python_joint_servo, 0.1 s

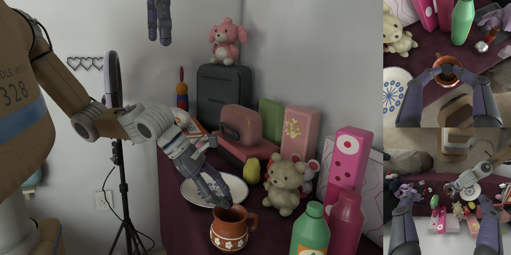R joints 156 -5 -122 79 -73 71 75, 336 -86 482, 0 0 -100, 0 100 0, 126, tips 0 -74 146, 0 74 147. L joints 31 -6 -53 86 -4 -71 124, 476 -64 127, 60 -32 -73, -46 -89 0, 18, tips 0 17 146, 0 -17 147. Torso joints 600. Camera 267 -577 496, 23 91 -34, 97 -25 0
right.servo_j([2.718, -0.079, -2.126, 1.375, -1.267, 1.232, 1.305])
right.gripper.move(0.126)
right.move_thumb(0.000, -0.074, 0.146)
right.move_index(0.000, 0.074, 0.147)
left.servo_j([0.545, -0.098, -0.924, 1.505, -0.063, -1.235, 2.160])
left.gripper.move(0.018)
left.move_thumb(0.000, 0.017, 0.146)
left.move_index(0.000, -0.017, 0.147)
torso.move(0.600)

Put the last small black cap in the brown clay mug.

left.servo_j([0.551, -0.105, -0.928, 1.457, -0.056, -1.196, 2.158])
left.gripper.move(0.004)
left.move_thumb(0.000, 0.009, 0.143)
left.move_index(0.000, -0.004, 0.142)
